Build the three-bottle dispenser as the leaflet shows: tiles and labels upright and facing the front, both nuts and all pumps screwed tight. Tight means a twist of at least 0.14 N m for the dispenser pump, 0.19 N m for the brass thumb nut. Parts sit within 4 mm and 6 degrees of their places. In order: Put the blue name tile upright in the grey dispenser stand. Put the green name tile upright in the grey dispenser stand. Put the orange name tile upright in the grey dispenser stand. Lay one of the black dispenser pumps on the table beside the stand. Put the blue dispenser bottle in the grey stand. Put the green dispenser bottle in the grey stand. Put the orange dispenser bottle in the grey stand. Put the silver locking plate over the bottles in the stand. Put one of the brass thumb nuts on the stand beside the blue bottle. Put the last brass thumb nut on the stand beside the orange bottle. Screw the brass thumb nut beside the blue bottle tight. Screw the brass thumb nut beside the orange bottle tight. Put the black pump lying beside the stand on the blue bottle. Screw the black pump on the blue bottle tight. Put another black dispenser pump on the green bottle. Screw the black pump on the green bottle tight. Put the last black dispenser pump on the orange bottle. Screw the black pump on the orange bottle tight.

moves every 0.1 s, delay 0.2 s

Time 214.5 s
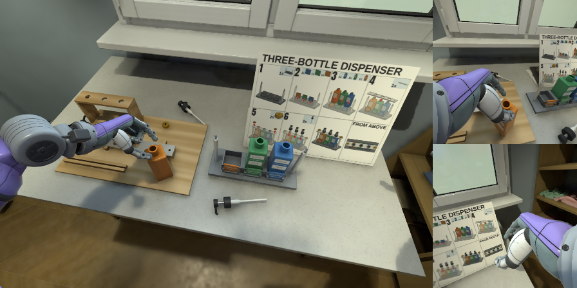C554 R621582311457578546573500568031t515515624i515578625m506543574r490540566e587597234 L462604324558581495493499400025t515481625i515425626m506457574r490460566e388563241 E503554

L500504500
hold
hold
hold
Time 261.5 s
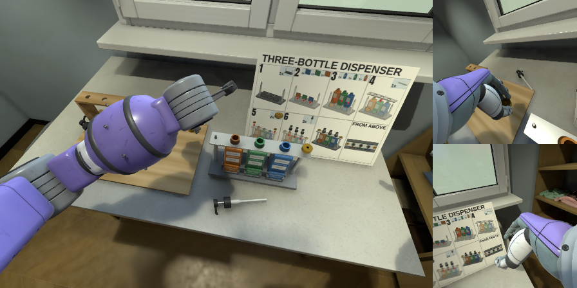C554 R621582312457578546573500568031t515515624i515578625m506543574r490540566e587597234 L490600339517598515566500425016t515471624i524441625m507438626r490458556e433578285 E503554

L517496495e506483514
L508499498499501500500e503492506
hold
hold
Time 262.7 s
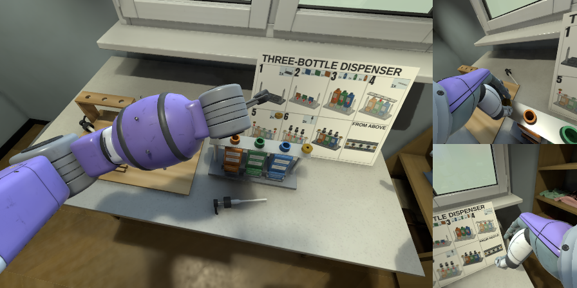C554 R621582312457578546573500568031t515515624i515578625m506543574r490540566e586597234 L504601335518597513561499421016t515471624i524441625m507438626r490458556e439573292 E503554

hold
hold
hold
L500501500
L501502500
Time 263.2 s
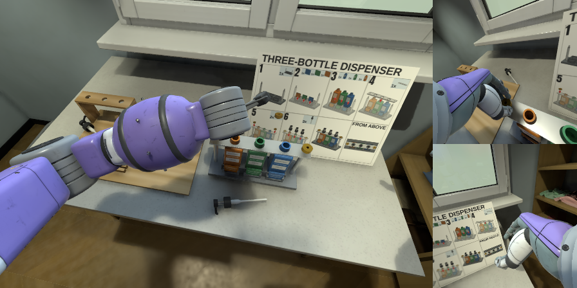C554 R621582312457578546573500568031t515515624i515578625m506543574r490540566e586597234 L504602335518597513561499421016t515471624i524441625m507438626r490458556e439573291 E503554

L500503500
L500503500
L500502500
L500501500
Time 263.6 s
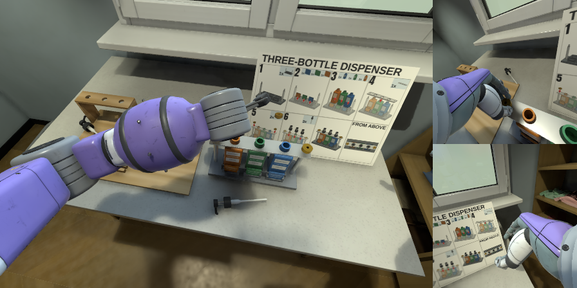C554 R621582312457578546573500568031t515515624i515578625m506543574r490540566e586597234 L504603335518597513561499421016t515471624i524441625m507438626r490458556e439573291 E503554

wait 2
L500500500500501500500t500490498i499505499m499506498
Lt500499500i500501500m500501500
Lt500501500i500499500m500499500
Lt500501500i500498500m500498500
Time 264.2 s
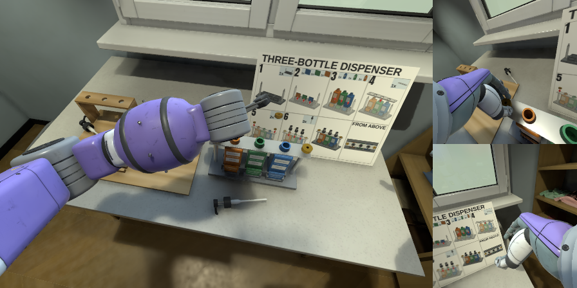C554 R621582312457578546573500568031t515515624i515578625m506543574r490540566e586597234 L504603335518597513561500420017t515472625i525441626m506438626r490458556e439574291 E503554

L500497499500499500500t500501500i500498500m500498500
L500492500t500502500i500497500m500497500
L500485500t500507499i500489499m500493499r500501504
L500481500t500505500i499490500r500501505e500487510
L500482500t500502500i499493500r500501506e498482513
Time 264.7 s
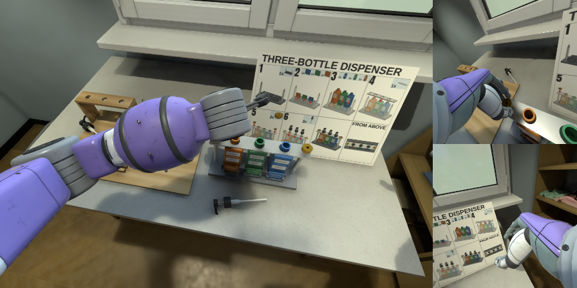C554 R621582312457578546573500568031t515515624i515578625m506543574r490540566e586597234 L504602335518597513561500421022t515474625i525438626m507435626r490458556e439573291 E503554

L500488501i499499500r500501506e497482511
L500494501r500501505e498489506
hold
hold
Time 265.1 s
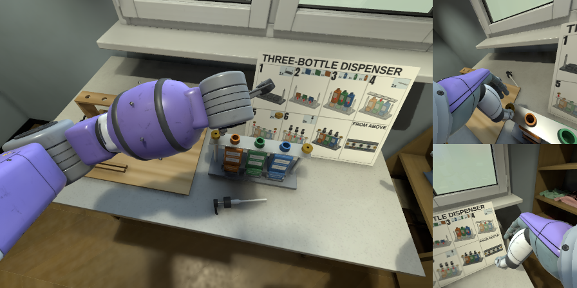C554 R621582312457578546573500568031t515515624i515578625m506543574r490540566e587597234 L504595335518597514561500421034t515478625i524428626m507429625r490459563e439567296 E503554

hold
Ri500501500
Rt500497501i501505501m500500505
Rt500489502i503514502m499502521
Rt500480500i505518501m498523542
Rt500478498i506521498m500555544
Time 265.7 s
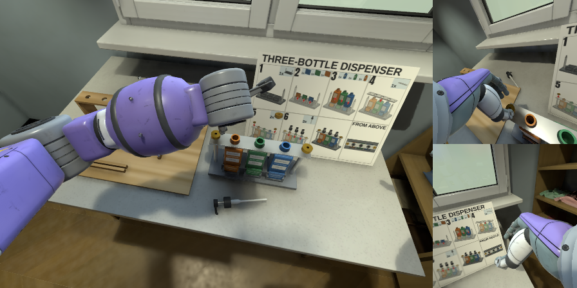C554 R621582312457578546573500568032t515514624i515579626m506543575r490540566e587597234 L504594335518597513561500421034t515478625i524429625m507429625r490460566e439566296 E503554

Rt500484497i506514497m501553527
Rm502536508
Rm501517499
Rm500508499
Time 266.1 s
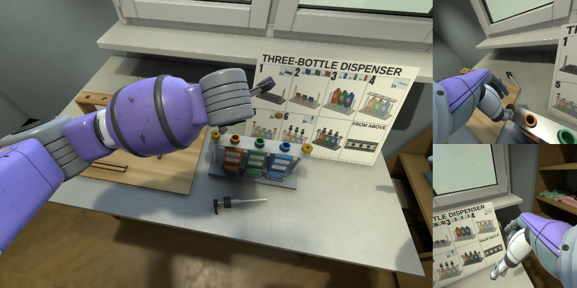C554 R621582312457578546573500568091t515491624i522603625m505590626r490540566e587597234 L504594335518597513561500421034t515478625i524429625m507429625r490460566e439566296 E503554

hold
hold
hold
hold
hold
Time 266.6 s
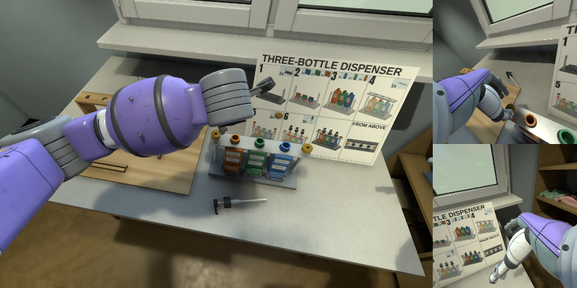C554 R621582312457578546573500568096t515488623i524606624m506606625r490540566e587597234 L504594335518597513561500421034t515478625i524429625m507429625r490460566e439566296 E503554

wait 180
R498500501501497499500t500508501i500493501m500496500 L494498502501500499500
R496501501503492498500t500514501i500488501m500490500 L487497505502500498500
R492502502505485497500t500516501i500486501m500487500 L476495509503499496500
R489504503506479497500t500513500i500488500m500487500 L466493513505498494500
R486504504508474496500t500513500i500488500m500488500 L456490517507498492500e451492482
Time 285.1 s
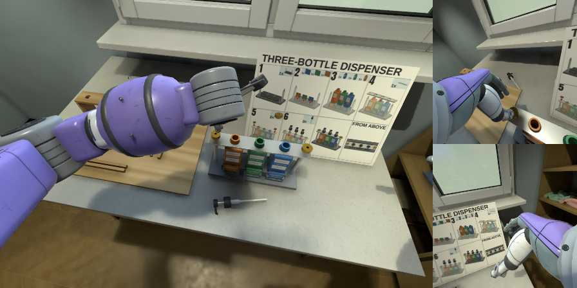C554 R619582312455577545568496574084t515499624i524596625m506599625r490540566e587597234 L500594337520597515561500421034t515478625i524429625m507429625r490460566e436566295 E503554

R484504505510470494500t500514500i500489500m500488500 L449489519508498491500e446489476
R483504505511469494500t500514500i500488500m500488500 L447489520508497490500e447488470
R483505506511468494500t500510500i500488500m500488500 L447489521508497490500e451486467
R483505506510469494500t500502500i500495500m500489500 L449489520508498491500e457484466
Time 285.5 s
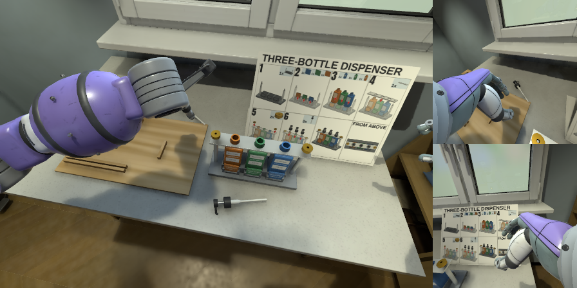C554 R613584313445576534533482593052t515515624i524581626m506583625r490540566e589596233 L481589344530592526564500423034t515478625i524429625m507429625r490460566e417563288 E503554

R483505506510469494500t500501500i500495500m500495500 L449489520508498491500e462483466
R482504506510468494500t500499500i500499500m500501500e517487514 L452490518507498491500e468483469
R482504506510469494500t501505499i499496499m500499499r500500499e524483507 L461492515506498493500e477486476
R483504505510469494500t500501500i500499500m500498500r500500501e525479507 L472494511505498495500
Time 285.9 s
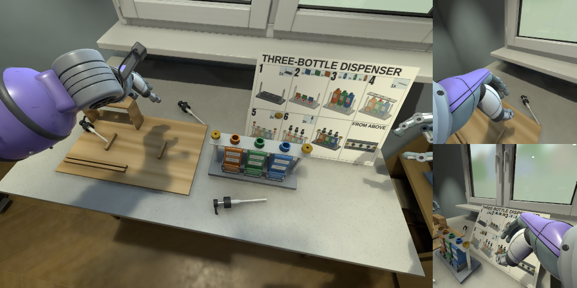C554 R605586315439577518486466593036t515521624i524572626m506572625r490540566e594592237 L460584353541583537566500425034t515478625i524429625m507429625r490460566e398557273 E503554

R483504505510469495500t500503500i500498500m500498500r500499500e525476511 L482496507503499497500
R481504506510469495500t501508498i500495499m500496499r500500498e525474514 L491499504
R481505506510470494500t500501500i500499500m500499500r500501500e522473518
R481504506510469494500t500498501i500502501m500500501r500500501e518472523
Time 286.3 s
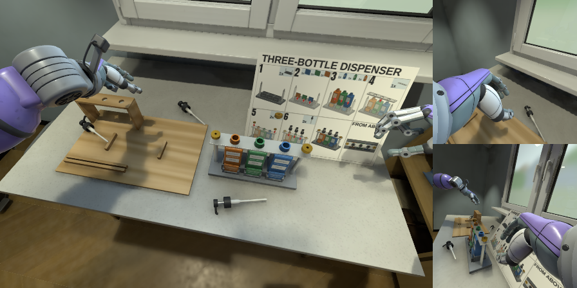C554 R597588317440580502444457570031t515524624i524569625m506571625r490540566e604584242 L449582358546578542568500426034t515478625i524429625m507429625r490460566e391552265 E503554

R482504505510469494500i500504501e512473527
R481504505510469494500i500502500e507476530
R480503505511469494500e502477531
R480504505510469494500e498479532
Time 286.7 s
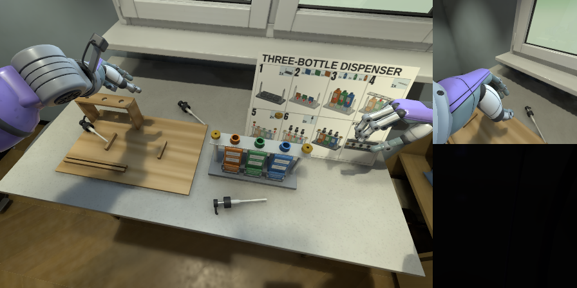C554 R589590319450586488416455531031t515524625i524570626m506570625r490540566e612573251 L449582358546578542568500426034t515478625i524429625m507429625r490460566e391552265 E503554

R480504505510468494500e495479532
R480505504510468494500e493481530
R480504504511468494500e491481528
R480504504510469494500e489483526
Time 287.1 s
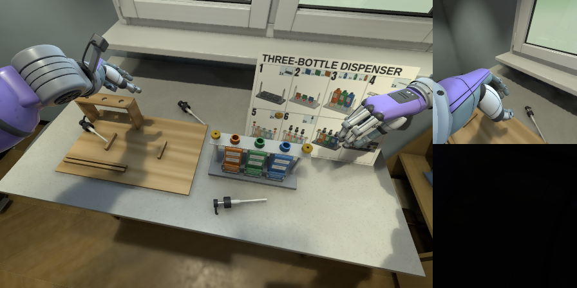C554 R582592320465592482409462482032t515523625i524570625m506570626r490540566e611563264 L449582358546578542568500426034t515478625i524429625m507429625r490460566e391552265 E503554

R480504504510469494500e490482524
R479505503510468494500e490481523
R480504503510469494500e489482520
R480504503511469494500e488484519
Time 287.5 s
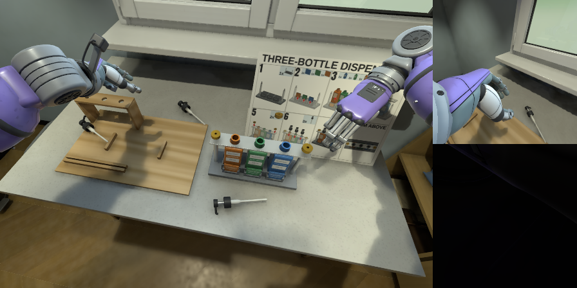C554 R574593322481597484425475438032t515523625i524570625m506570626r490540566e607555275 L449582358546578542568500426034t515478625i524429625m507429625r490460566e391552265 E503554

R481505503510469494500e488486517
R482508502509473495500e489487515
R485510502507477496500e491488512
R490512501505484497500e494490508
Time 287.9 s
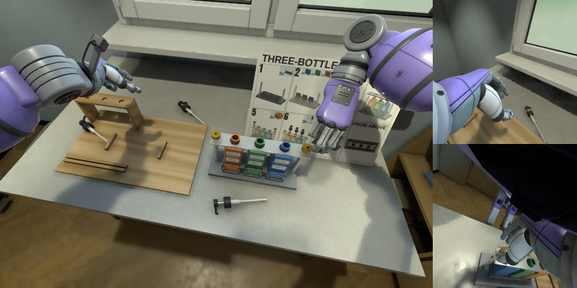C554 R566596323495600493460492409032t515523625i524570625m506570626r490540566e602549283 L449582358546578542568500426034t515478625i524429625m507429625r490460566e391551265 E503554

R494515501503490498500e496494505
R498511501e498495503
R500508500e499497501
R500504500
